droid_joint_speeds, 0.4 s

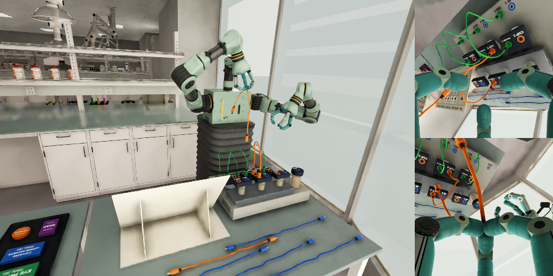R joints 119 31 -61 103 -94 122 140, 351 -61 559, 2 40 -92, 3 92 40, 0, tips 0 -8 133, 7 4 133, -5 5 132. L joints 76 45 -43 120 -108 117 124, 396 130 364, -4 -54 -84, 6 84 -54, 40, tips 0 28 133, 24 -14 133, -25 -14 133. Torso joints 416. Base. Camera 1248 -634 658, -87 36 -33, 37 93 4

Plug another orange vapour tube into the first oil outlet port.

[-0.01, -0.49, 0.04, -0.15, -0.14, -0.18, 0.43, 0.92, 0.000, 0.000, 0.000, 0.000, 0.000, 0.000, 0.000, 0.000, 0.000, 0.00, 0.00, 0.00, 0.00, 0.00, 0.00, 0.00, 0.72, 0.000, 0.000, 0.000, 0.000, 0.000, 0.000, 0.000, 0.000, 0.000, 0.000, 0.000, 0.000, 0.000]
